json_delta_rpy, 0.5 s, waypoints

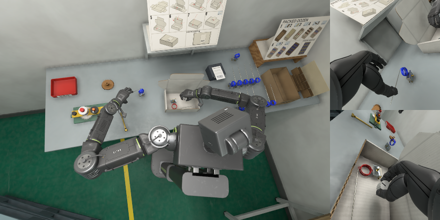R 416 34 76, -3 7 -100, 22 97 6, 23, tips 13 21 104, 17 53 105, 3 58 105, -11 51 102, -24 51 92. L 343 419 192, 35 -14 -93, -86 35 -38, 62, tips 13 -2 104, 18 -76 106, 4 -76 106, -11 -77 102, -23 -75 92. Base. Camera -12 245 1133, 30 -7 -95, 8 -99 9

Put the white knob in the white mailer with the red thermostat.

{"right": {"position": {"x": -0.4, "y": -0.7, "z": -54.8}, "rotation": {"roll": -0.4, "pitch": 0.0, "yaw": -0.2}, "grip": 0.10, "thumb": {"thumb_x": -3.0, "thumb_y": 28.0, "thumb_z": -11.0}, "index": {"index_x": -0.3, "index_y": -10.6, "index_z": -3.8}, "middle": {"middle_x": 1.0, "middle_y": -16.0, "middle_z": -7.0}, "ring": {"ring_x": 1.4, "ring_y": -4.8, "ring_z": -1.9}, "little": {"little_x": 0.1, "little_y": 0.0, "little_z": 0.0}}, "left": {"position": {"x": -0.3, "y": -0.2, "z": 0.2}, "thumb": {"thumb_x": 0.0, "thumb_y": -0.3, "thumb_z": 0.0}, "index": {"index_x": 0.0, "index_y": -0.2, "index_z": 0.0}, "middle": {"middle_x": 0.0, "middle_y": -0.2, "middle_z": 0.0}, "ring": {"ring_x": 0.0, "ring_y": -0.1, "ring_z": 0.0}, "little": {"little_x": -0.7, "little_y": -3.0, "little_z": -1.3}}, "base": {"forward": 0.1, "left": 0.0, "turn_left": 0.0}}
